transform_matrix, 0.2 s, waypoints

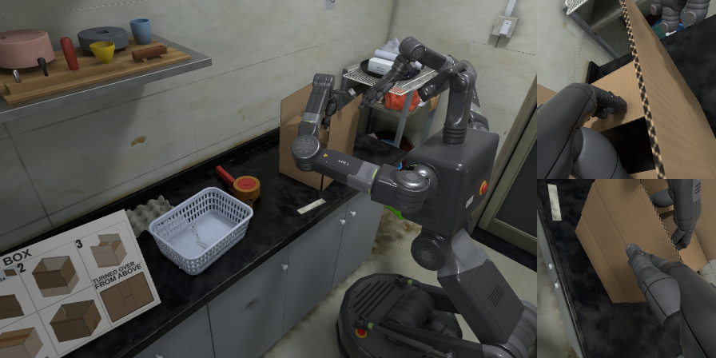R 379 -175 334, -22 -18 -96, 74 61 -29, 27, tips 55 104 74, 26 141 101, 4 151 105, -17 140 103, -40 123 85. L 550 -42 249, 0 0 -100, -40 92 0, 96, tips 17 8 123, 21 -104 125, 4 -107 125, -13 -107 122, -28 -105 102. Base. Camera -244 1065 934, 58 -56 -60, -68 -73 2
right matrix: -0.634 0.740 -0.224 0.379 0.773 0.608 -0.181 -0.175 0.002 -0.288 -0.958 0.334; gripper: 0.027; thumb: 0.055 0.104 0.074; index: 0.026 0.141 0.101; middle: 0.004 0.151 0.105; ring: -0.017 0.140 0.103; little: -0.040 0.123 0.085
left matrix: -0.918 -0.397 0.002 0.550 -0.397 0.918 0.001 -0.042 -0.002 0.000 -1.000 0.249; gripper: 0.096; thumb: 0.017 0.008 0.123; index: 0.021 -0.104 0.125; middle: 0.004 -0.107 0.125; ring: -0.013 -0.107 0.122; little: -0.028 -0.105 0.102
base: 0.000 0.000 0.000

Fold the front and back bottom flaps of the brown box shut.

right matrix: -0.639 0.736 -0.223 0.379 0.769 0.611 -0.188 -0.175 -0.002 -0.292 -0.956 0.346; gripper: 0.026; index: 0.027 0.144 0.097; middle: 0.004 0.154 0.101; ring: -0.017 0.145 0.098; little: -0.040 0.122 0.085
left matrix: -0.917 -0.399 0.002 0.566 -0.399 0.917 0.001 -0.039 -0.002 0.000 -1.000 0.292; thumb: 0.015 0.011 0.123; index: 0.021 -0.106 0.124; middle: 0.003 -0.107 0.125; ring: -0.012 -0.107 0.122
